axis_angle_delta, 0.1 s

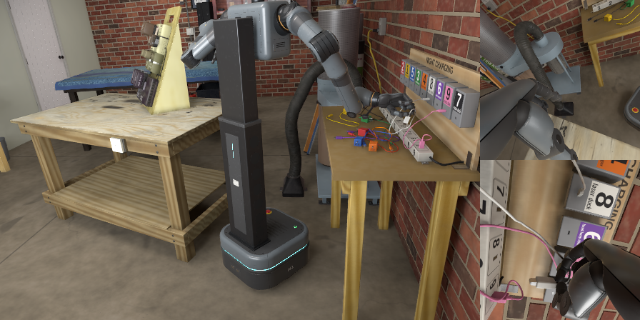R 233 -676 1014, -30 -89 -34, 87 -40 29, 0, tips 17 38 107, 24 52 109, 6 44 68, -13 41 60. L 182 521 1162, -21 -4 -98, -92 34 18, 71, tips 17 13 122, 29 -104 124, 6 -44 75, -13 -40 67. Base. Camera -1113 -1315 1438, 55 74 -39, 78 -62 -8

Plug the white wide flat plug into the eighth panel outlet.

right position: 0.2 -0.2 0.0; rotation: -0.58 -0.11 0.81 0.4; thumb: 0.1 0.5 -0.2; index: 0.0 -0.4 -0.3; middle: 0.0 0.0 0.0; ring: 0.0 0.0 0.0
left position: 0.0 0.0 0.0; thumb: 0.0 0.0 0.0; index: 0.0 -0.2 0.0; middle: 0.0 0.0 0.0; ring: 0.0 0.0 0.0
base: 0.0 0.0 0.0
